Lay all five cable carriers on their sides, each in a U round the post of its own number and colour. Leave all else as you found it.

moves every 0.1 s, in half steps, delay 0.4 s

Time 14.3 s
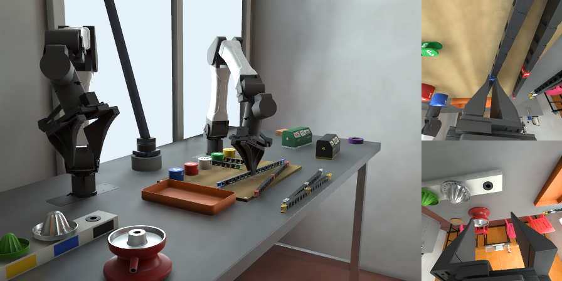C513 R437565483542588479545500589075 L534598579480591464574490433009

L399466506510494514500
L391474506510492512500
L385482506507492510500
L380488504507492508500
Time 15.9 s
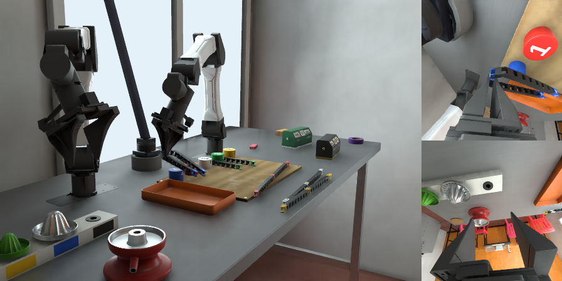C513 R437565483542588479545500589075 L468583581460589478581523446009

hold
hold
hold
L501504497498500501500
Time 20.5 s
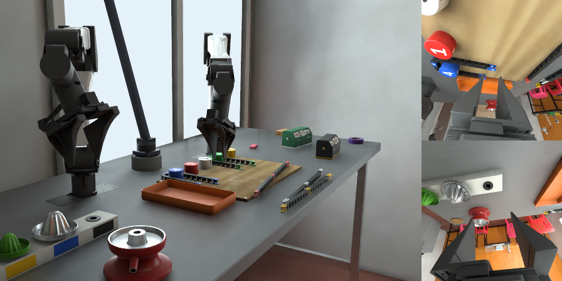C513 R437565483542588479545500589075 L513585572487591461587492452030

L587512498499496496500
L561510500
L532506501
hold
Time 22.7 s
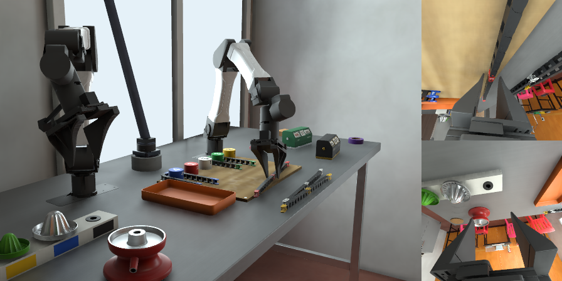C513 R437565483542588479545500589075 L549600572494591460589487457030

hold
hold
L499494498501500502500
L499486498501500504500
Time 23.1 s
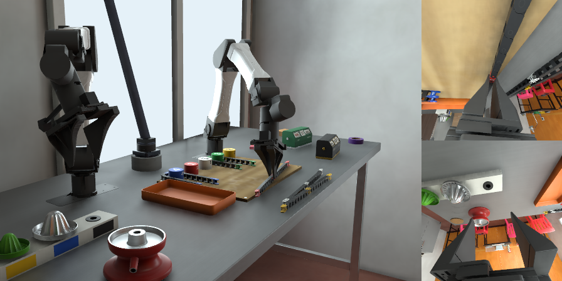C513 R437565483542588479545500589075 L549600572494591459589487457009

L492474502502500508500
L479464506505500509500
L459452515506502513500
L441446520507502517500
L420448525507504517500
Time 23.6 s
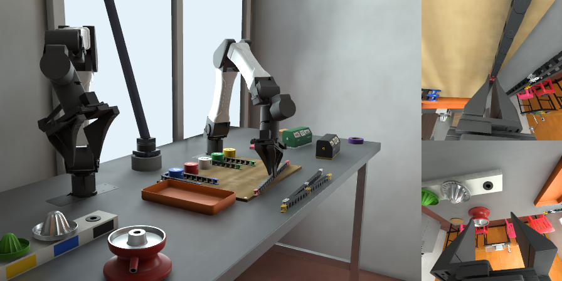C513 R437565483542588479545500589075 L549599572493591460589488457009

L403456530509506516500
L394466535507506515500
L389476541506506513500
L385484542505506511500
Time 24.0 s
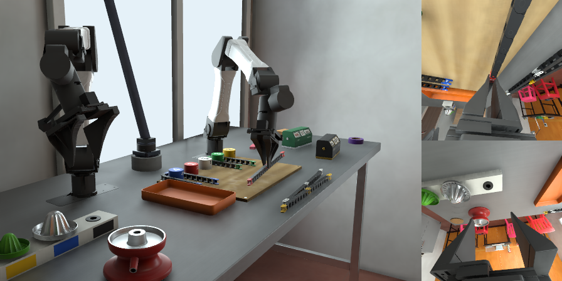C513 R437565483542588479545500589075 L543591574486592463590496456009

L383488540505506511500
L381490541505506511500
L381490541505506509500
L384492538505506509500
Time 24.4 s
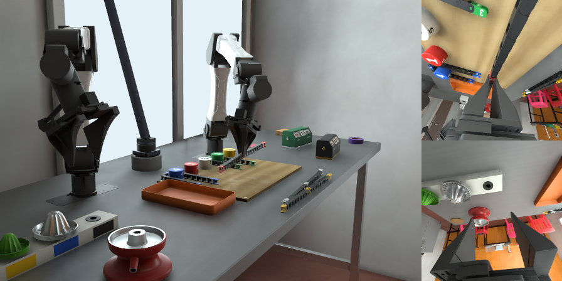C513 R437565483542588479545500589075 L524584580476592468588507452009

L387496535505504509500
L397498532505504509500
L407500531505502511500
L424500524505502509500
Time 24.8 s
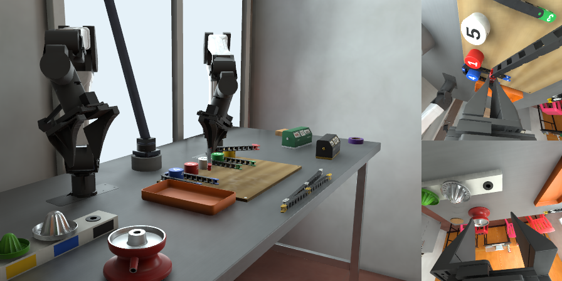C513 R437565483542588479545500589075 L501582588468591473585514449009

L437502519504502507500
L454500512504502505500
L471502507
L484500503503500501500
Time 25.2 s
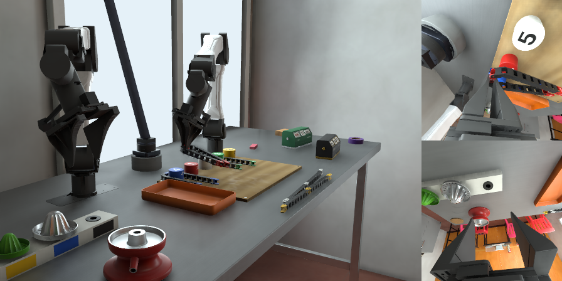C513 R437565483542588479545500589075 L482582594462589477582521447009

hold
hold
hold
L501506497498500501500
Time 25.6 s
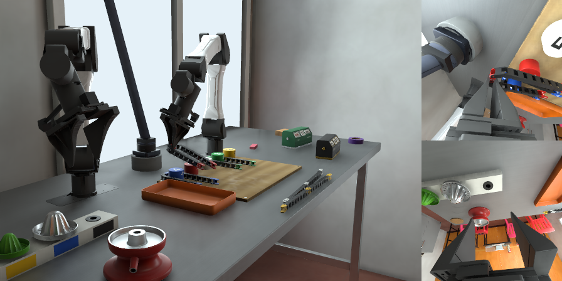C513 R437565483542588479545500589075 L472582597458589480581526447009

L505512496
L509520495496500499500
L514524491493500498500
L519526488492500496500
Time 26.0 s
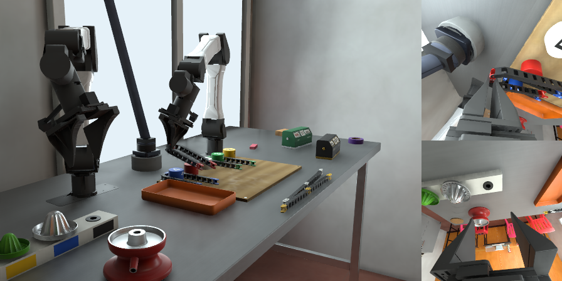C513 R437565483542588479545500589075 L472582597458589480581526447009

L522524485494500494500
L524522484493500490500
L527522485492502488500
L525522486492502488500
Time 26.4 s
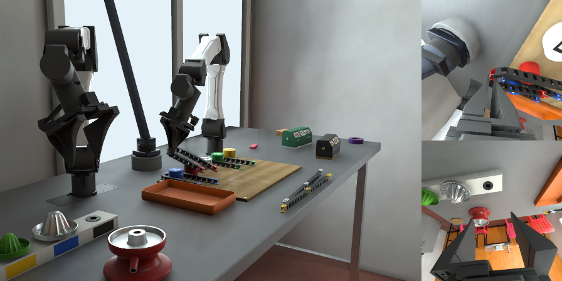C513 R437565483542588479545500589075 L473586596459589479581525447009

L521522487491500486500
L514526490491500486500
L511532495491500484500
L504532499491500486500
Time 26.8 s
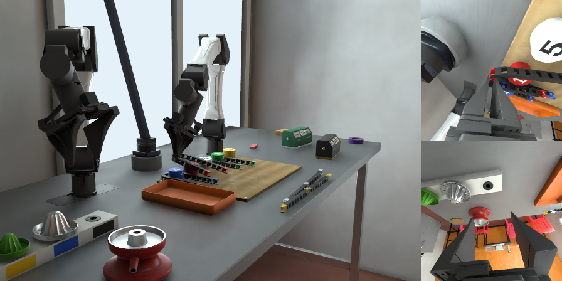C513 R437565483542588479545500589075 L478590594464590475582518446009

L500530500491500486500
L500524500493500490500
L500518500496500493500
hold
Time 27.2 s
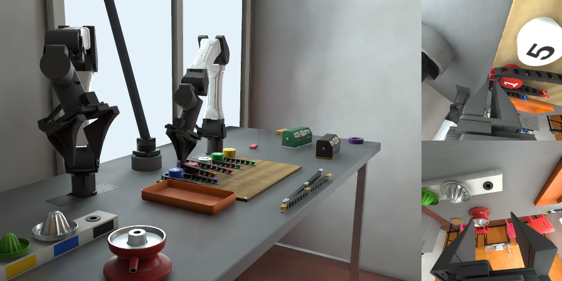C513 R437565483542588479545500589075 L481595592472591470583508445009

hold
L500502500499500498500
hold
hold
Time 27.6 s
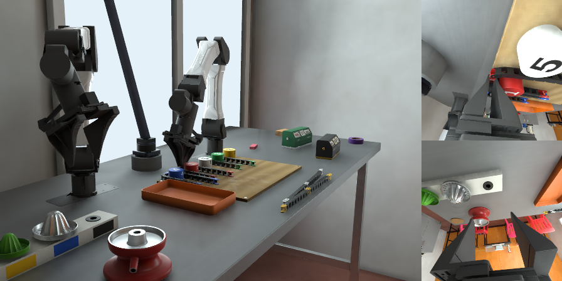C513 R437565483542588479545500589075 L481599593478592466583500444009

L500502500500500500510
L500502500500500500507
hold
hold
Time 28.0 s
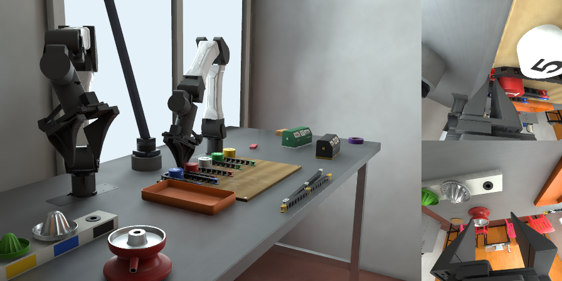C513 R437565483542588479545500589075 L481600592479592466583498444009

hold
hold
L502490499
L504476499
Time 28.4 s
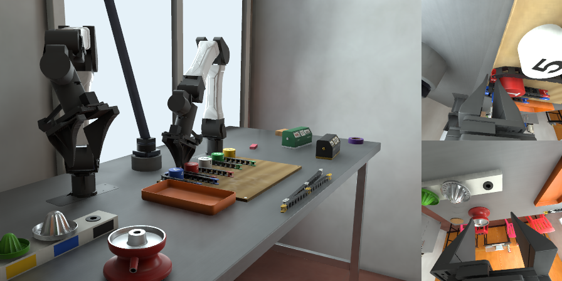C513 R437565483542588479545500589075 L480600592479592466583499444016

L504452499500498500500
L507436496500494500500
L526436490504474499500
L553448482508448498503
L586468473513418496500
L611486466518394497500
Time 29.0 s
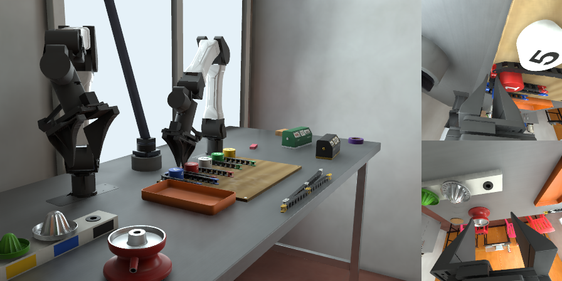C513 R437565483542588479545500589075 L481595592479592466583499444016

L623498464518382499500
L627504463519376500504
L624504462518374505500
L622504460518374509500
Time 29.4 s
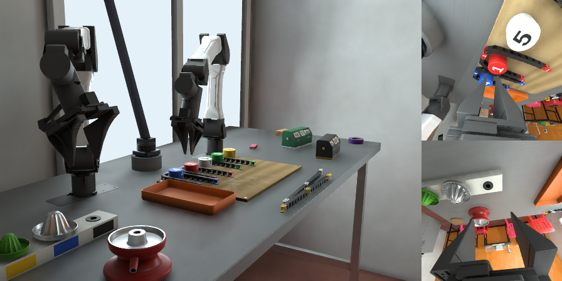C513 R437565483542588479545500589075 L489585589490593465596499472019

L620508463514376512500
L618510463513376515500
L620512463510376518500
L622514460506376519500
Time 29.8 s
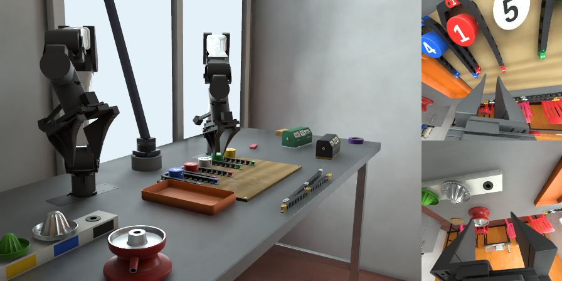C513 R437565483542588479545500589075 L512585581513597479587499548023

L621516458502376520500
L619518457498376520500
L617520458495378518500
L609520460493384517500
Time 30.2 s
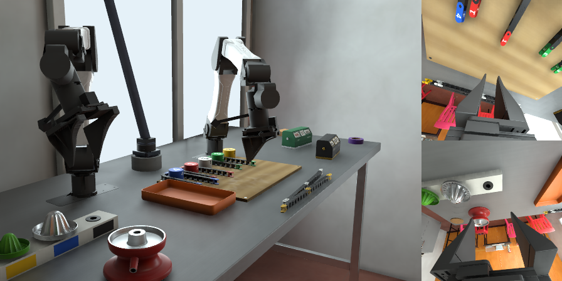C513 R437565483542588479545500589075 L535587574513599499525498597023

L586516467493408513500
L562512477494436508500
L533508486495464506500
L515504493
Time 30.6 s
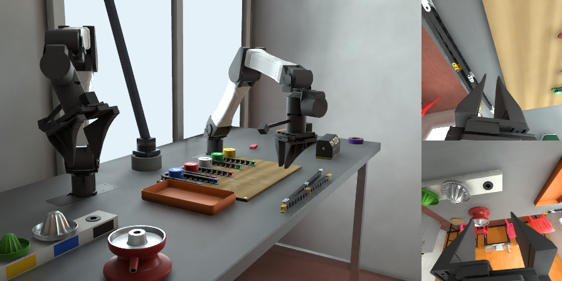C513 R437565483542588479545500589075 L554589567500600503456497590023

hold
hold
L500506500
L498514501
